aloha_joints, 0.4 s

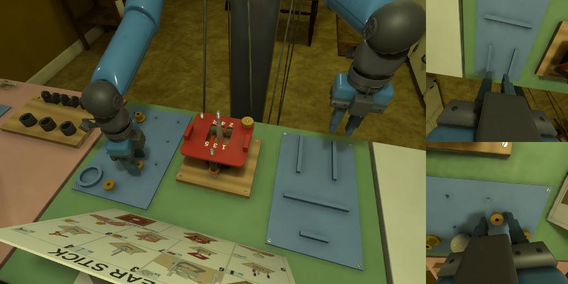R joints -1 6 69 0 -75 -104, 452 -210 29, 0 0 -100, 97 26 0, 45. L joints 15 -18 115 0 -96 -15, 312 276 147, 0 0 -100, -1 -100 0, 24. Torso joints 830. Base. Camera 738 123 558, -59 -22 -77, -28 96 -6
[0.255, -0.322, 2.001, 0.001, -1.681, -0.263, 0.25, -0.013, 0.106, 1.198, 0.003, -1.303, -1.817, 0.48, 0.830, 0.000, 0.000, 0.000]

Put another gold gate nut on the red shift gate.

[0.255, -0.322, 2.001, 0.001, -1.681, -0.263, 0.25, -0.010, 0.124, 1.132, 0.002, -1.255, -1.820, 0.21, 0.830, 0.000, 0.000, 0.000]
